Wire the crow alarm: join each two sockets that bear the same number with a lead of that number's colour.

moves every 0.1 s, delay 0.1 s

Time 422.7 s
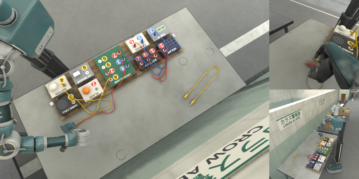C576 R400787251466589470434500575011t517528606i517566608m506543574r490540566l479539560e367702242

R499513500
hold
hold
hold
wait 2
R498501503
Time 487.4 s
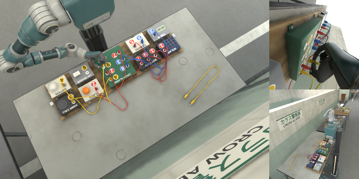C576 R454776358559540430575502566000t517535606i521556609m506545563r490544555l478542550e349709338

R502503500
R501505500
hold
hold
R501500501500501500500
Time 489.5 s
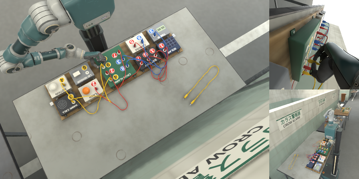C576 R452778358560542432576497565001t517535606i518556609m506545563r490544555l478542550e350709337

R502501500501500504500t501510495i502489493
R502502500501500504500t501509496i502490494
R502504500t501510495
R501505498t502511494i498489493
R501505499t502511494
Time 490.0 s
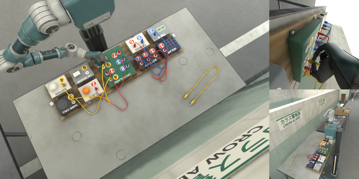C576 R453779359558546432576501565001t516534607i519556609m506545563r490544555l478542550e349709338

R501506500t502512493
R501506500t503513493i502488493
R501506500
hold
hold
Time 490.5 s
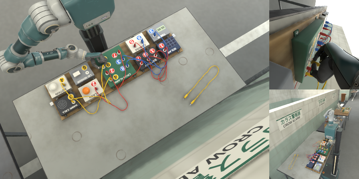C576 R453781358558545432576501565001t515534607i518556609m506545563r490544555l478542550e350710338

hold
hold
R501500500
R501499500t502509496i502491494
Rt501503499i501497498
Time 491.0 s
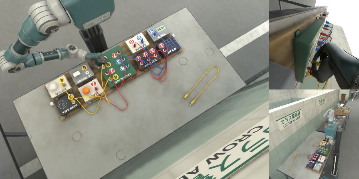C576 R453781358558546432576501565001t515535606i518556609m506545563r490544555l478542550e350710338

Rt500499500i500501500
Rt500498500
Rt500497500i500502500
Rt500497500i500503500
Rt501494501i499508499m500499505r500499502l500500503
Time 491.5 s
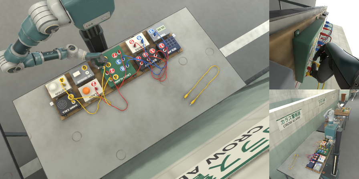C576 R453781358558546432576501565003t515533606i519557609m506545563r490544555l478542550e350710338

Rt501497500m500498507r500497504l500499503
Rt502499500i499504499m500498508r500499505l501498506
Rm500500506r500497505l501499503
Rm500500504r500499506l501498504
Rr500499505l501499503
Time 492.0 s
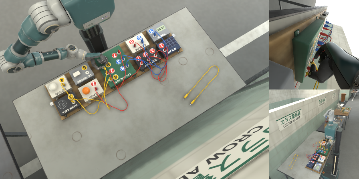C576 R453781358558546432576501565010t517529607i518564608m506543571r490541561l478540555e350710338

Rm500500502
Rl500500502
Rr500500501
R500500500
R499498498
R497496496
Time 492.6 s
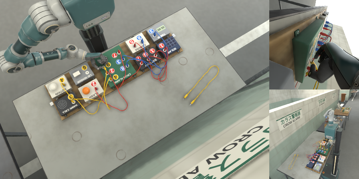C576 R453781358558546432576501565009t517529607i518564608m506543574r490540566l478539559e350710338

R496495495
R497496496
R499497498
R500499500
hold
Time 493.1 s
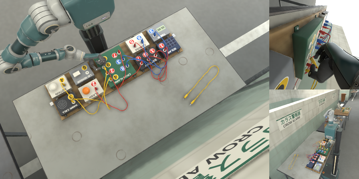C576 R451779356558546432576501565009t517529607i518564608m506543574r490540566l478539559e349707336

Rt500503500i500497500
R501500500t500505500i501495500
hold
Ri501495500
Rt500502500i500495500
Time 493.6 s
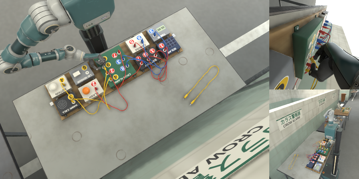C576 R451779356558546432576501565003t517534607i518560608m506543574r490540566l478539559e349707336

Ri500495500
Rt500502500i500495500
Rt500503500i501495500
Rt500503500
Rt500503500
